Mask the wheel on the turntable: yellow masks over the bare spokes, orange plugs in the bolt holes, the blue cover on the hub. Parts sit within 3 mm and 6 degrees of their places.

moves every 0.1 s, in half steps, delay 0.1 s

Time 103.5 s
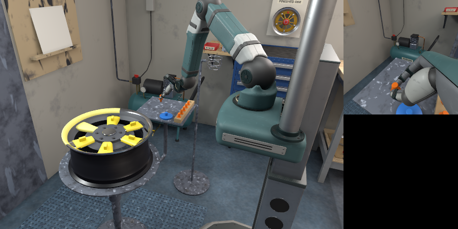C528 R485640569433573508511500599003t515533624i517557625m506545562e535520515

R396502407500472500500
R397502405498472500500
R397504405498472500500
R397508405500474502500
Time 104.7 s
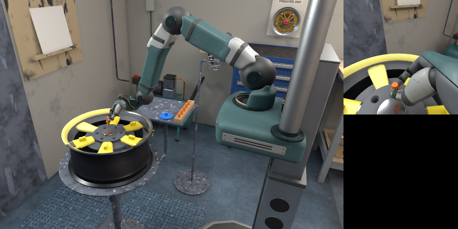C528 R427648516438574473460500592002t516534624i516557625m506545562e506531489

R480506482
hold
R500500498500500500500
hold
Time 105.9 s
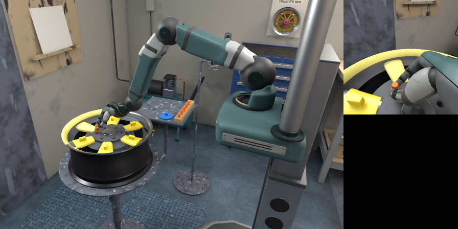C528 R418656510441575470454500589002t516534624i516557625m506545562e502540486

R500524502
R500514502
hold
hold
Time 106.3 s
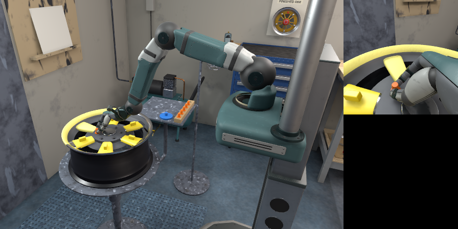C528 R417658510441575470454500589002t516534624i516557625m506545562e501543487

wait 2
Rt500506498i501494498
Rt500499500i500499500
Rt500498500i500502500
Rt500496500i499504500
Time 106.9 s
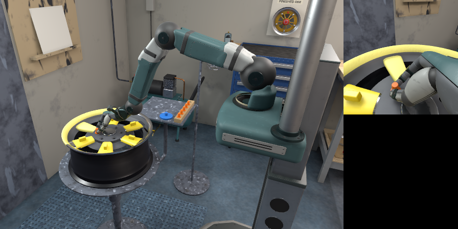C528 R418658510441575470455500589004t516532624i516558626m506545562e501543487

Rt500494500i499509500m500500502
Rt500494500i499509500m500497504
Rt500498501i500506500m500500506
Ri500502500m500498505
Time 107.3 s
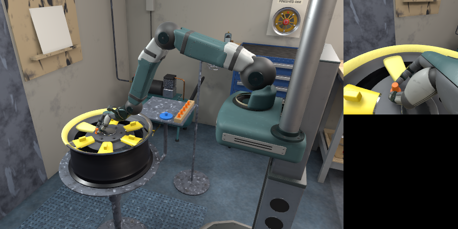C528 R418658510441575470455500589014t515526624i515566625m506543565e501543487

R504490502t500501500m500500506
R511470505500502500500m500500505
R530460518500506500500m500501504
R552460536500510500500m500500502
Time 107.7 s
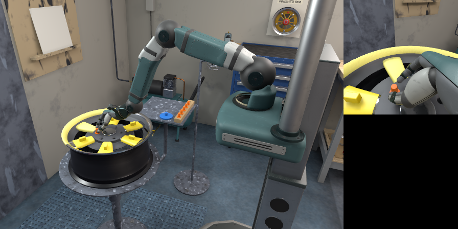C528 R419654511440575471455500590013t516527624i515568625m507543572e503538488

R574468553500514500500m500500502
R593478567500518500500
R602486573500522500500
R606492577500522500500
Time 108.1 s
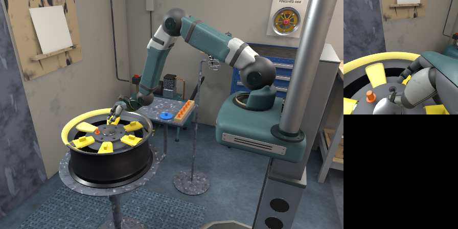C528 R436649523437575478466500594013t516527624i515568625m507543574e511529495

R607498579500524500500
R607500579500524500500
R607502579500526500500
R609504580500526500500
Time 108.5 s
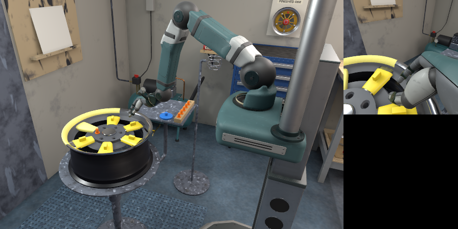C528 R458648540434574489483500598013t515527624i515568625m507543574e520526505

R607506579500526500500
R607506579500528500500
R607506581500528500500
R609506581500528500500
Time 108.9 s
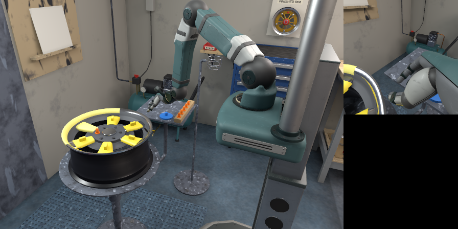C528 R483649559433574503505500600013t515527624i515568625m507543574e530526515

R609506580500528500500
R609506580500528500500
R609506580500528498500
R609506581500528498500
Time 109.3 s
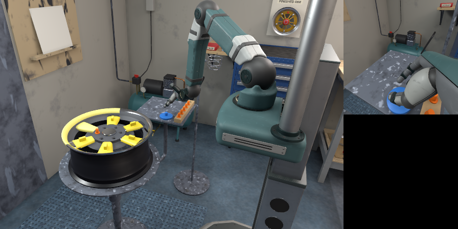C528 R503650573434574515523500597013t515527624i515568625m507543574e542527524

R607506579500526500500
R608506577500526500500
R600504570500524500500
R587502563500520500500
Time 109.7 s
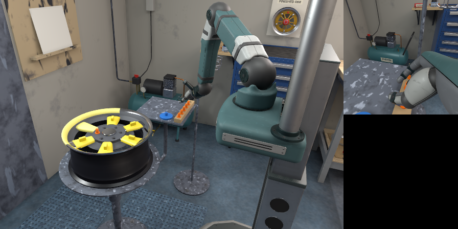C528 R525651590439574527541501591013t515527624i515568625m507543574e555529530

R569500550500514498500
R552500536500510498500
R536500522502508500500
hold
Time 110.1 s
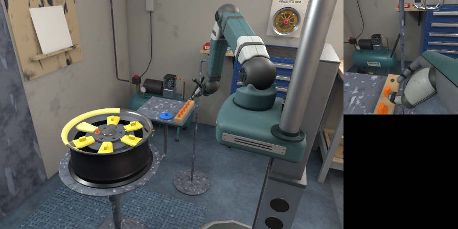C528 R538651600442574533550500587013t515527624i515568625m507543574e561530532

R506500503
hold
hold
R489514507500498500500
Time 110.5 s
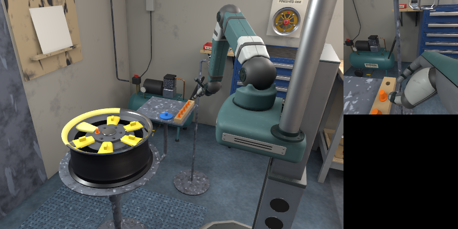C528 R539651601442574534551500586013t515527624i515568625m507543574e562530532

R476528513500496500500
R468538516500494500500
R468538516500494500500
R474534513
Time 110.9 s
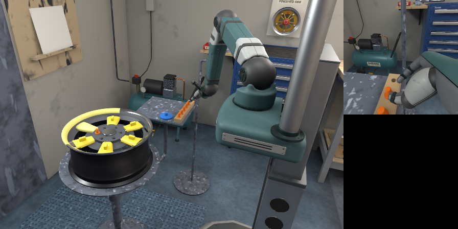C528 R533659604441574532548500588013t515527624i515568625m507543574e559538535

R481526510500496500500
R487516507
hold
hold
